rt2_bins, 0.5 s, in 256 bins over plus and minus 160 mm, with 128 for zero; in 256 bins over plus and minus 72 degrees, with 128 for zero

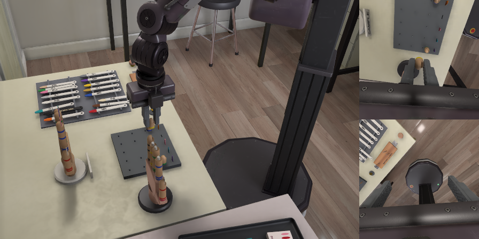R 442 36 1144, 0 0 -100, 0 -100 0, 110. L 254 559 950, 1 0 -100, -71 -71 0, 16. Base. Camera -82 1253 1626, 26 -71 -66, -93 -37 3

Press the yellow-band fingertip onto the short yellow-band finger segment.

0 128 128 128 128 128 128 0 103 176 180 128 128 124 255 128 128 128
